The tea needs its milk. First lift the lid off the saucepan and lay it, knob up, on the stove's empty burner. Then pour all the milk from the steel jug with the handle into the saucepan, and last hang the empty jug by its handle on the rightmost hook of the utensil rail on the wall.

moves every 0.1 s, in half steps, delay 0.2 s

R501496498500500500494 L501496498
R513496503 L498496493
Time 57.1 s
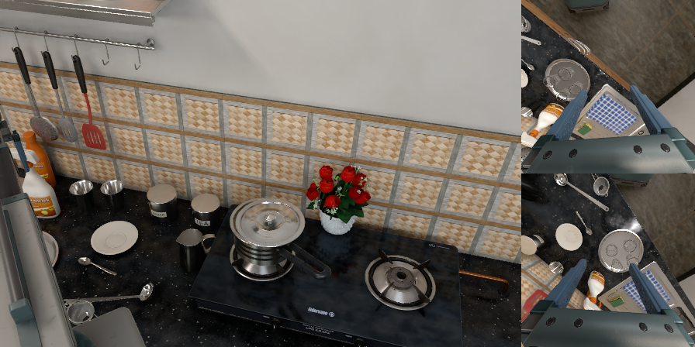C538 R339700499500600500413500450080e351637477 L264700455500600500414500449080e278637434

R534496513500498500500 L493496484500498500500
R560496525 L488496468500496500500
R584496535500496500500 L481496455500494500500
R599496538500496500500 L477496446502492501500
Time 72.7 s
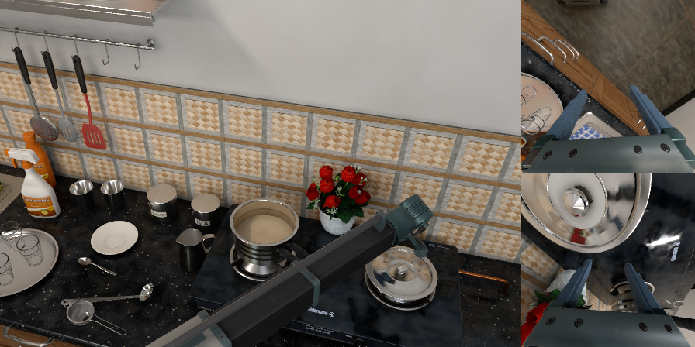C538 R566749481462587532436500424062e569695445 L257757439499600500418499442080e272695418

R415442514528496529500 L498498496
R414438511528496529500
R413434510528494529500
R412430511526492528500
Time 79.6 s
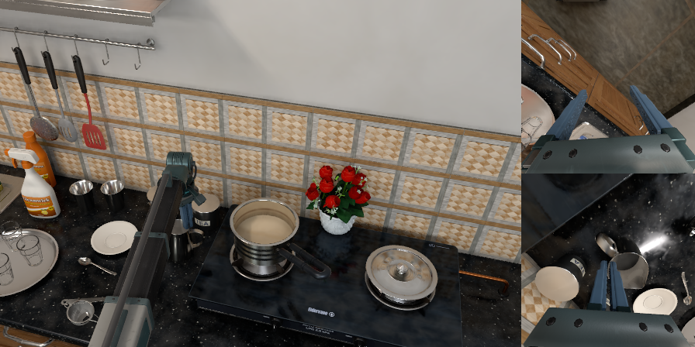C538 R444771526500600500418500442004e442708501 L257771438499600500418500442080e272708418

R489496504502536501500
R492496501500536503500
R493496499499536502500
R493496496499536502500
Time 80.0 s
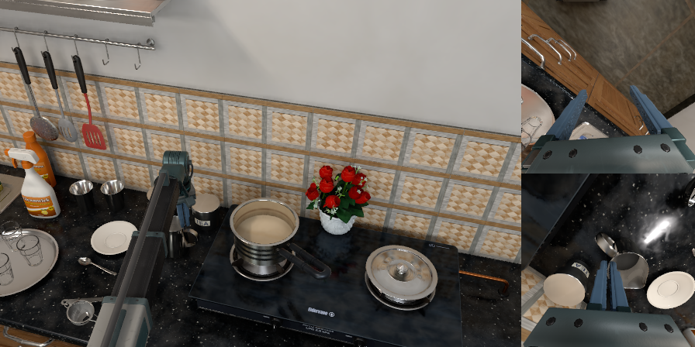C538 R442771527501600501406501466004e440708501 L257771438499600500418500442080e272708418

R491496495500536500500
R492496494502536501500
R494496492500536503500
R495496490500536503500
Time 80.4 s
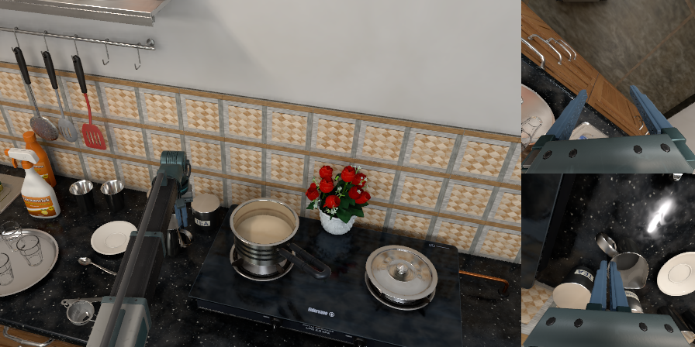C538 R441771527501600501400501492004e438708501 L257771438499600500418500442080e272708418

R495496490499536502500
R495496490499534502500
R496496489499532502500
R498496490500522500528
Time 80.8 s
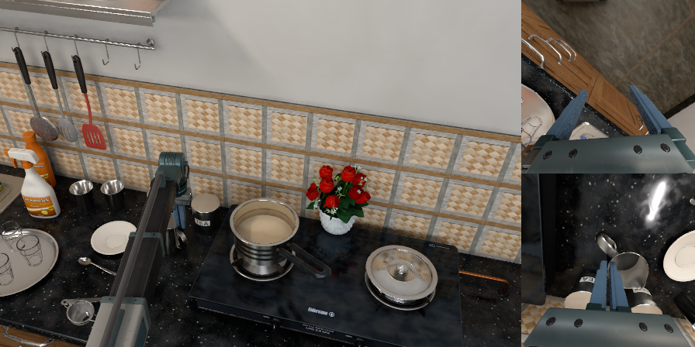C538 R440771526500600500402500518004e438708500 L257771438499600500418500442080e272708418

R500496494500510500500
R500496497
hold
hold
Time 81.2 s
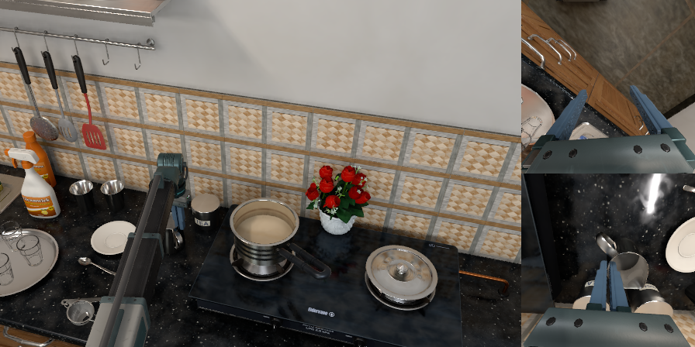C538 R439771525501600500404501528004e437708499 L257771438499600500418500442080e272708418

hold
hold
hold
hold
